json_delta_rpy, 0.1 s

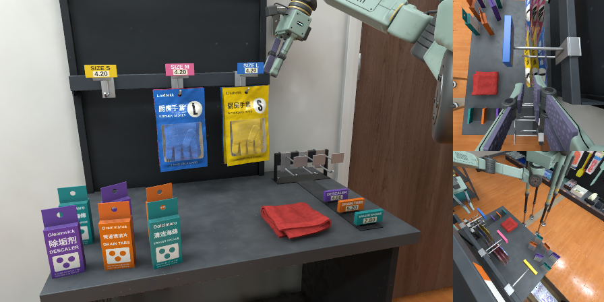R 780 -82 1051, 10 41 -90, 98 -19 2, 14. Base. Camera 48 404 1056, 88 -41 -26, -43 -90 -2

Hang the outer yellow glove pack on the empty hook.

{"arm": {"position": {"x": -0.2, "y": 0.2, "z": -0.5}}}
